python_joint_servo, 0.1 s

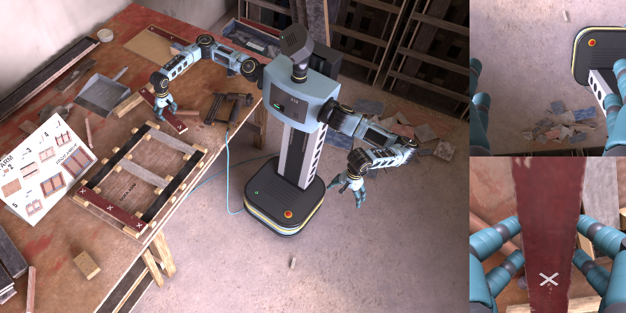R joints 56 93 -57 96 91 -89 14, 393 -521 924, 1 0 -100, 99 -17 1, 43, tips 18 -28 130, 19 30 131, -19 30 131, -19 -29 131. L joints -59 79 87 123 101 -116 115, 308 420 1044, 0 0 -100, 0 -100 0, 112, tips 19 66 131, 19 -66 131, -19 -66 131, -19 66 131. Torso joints 652. Base. Camera 1189 598 2382, -45 -38 -81, -64 77 -1
right.servo_j([0.985, 1.619, -0.993, 1.681, 1.595, -1.555, 0.237])
right.gripper.move(0.043)
right.move_thumb(0.018, -0.028, 0.130)
right.move_index(0.019, 0.030, 0.131)
right.move_middle(-0.019, 0.030, 0.131)
right.move_ring(-0.019, -0.029, 0.131)
left.servo_j([-1.030, 1.380, 1.510, 2.146, 1.755, -2.019, 2.000])
left.gripper.move(0.112)
left.move_thumb(0.019, 0.066, 0.131)
left.move_index(0.019, -0.066, 0.131)
left.move_middle(-0.019, -0.066, 0.131)
left.move_ring(-0.019, 0.066, 0.131)
torso.move(0.652)
base.move(0.000, 0.000, 0.000)

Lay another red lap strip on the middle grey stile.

right.servo_j([0.985, 1.621, -0.993, 1.682, 1.593, -1.557, 0.237])
right.gripper.move(0.028)
right.move_thumb(0.018, 0.005, 0.116)
right.move_index(0.019, -0.020, 0.101)
right.move_middle(-0.019, -0.020, 0.101)
right.move_ring(-0.019, 0.019, 0.103)
left.servo_j([-1.029, 1.380, 1.511, 2.149, 1.758, -2.020, 2.003])
base.move(0.034, 0.011, 0.104)
